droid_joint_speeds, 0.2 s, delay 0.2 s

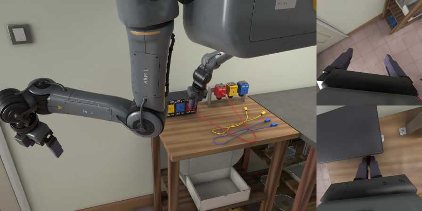R joints 53 30 -96 62 -31 -27 -57, 575 -235 67, 40 -2 -92, -20 -98 -6, 12. L joints 9 -8 53 105 51 -106 26, 335 482 203, 37 -20 -91, -75 -64 -16, 94. Torso joints 625. Base. Camera -403 440 663, 80 -39 -45, -45 -89 -2

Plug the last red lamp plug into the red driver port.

[0.00, 0.00, 0.00, -0.01, 0.00, 0.00, 0.00, 0.68, 0.00, 0.00, 0.00, 0.00, 0.00, 0.00, 0.00, 0.00, 0.000, 0.000, 0.000, 0.00]
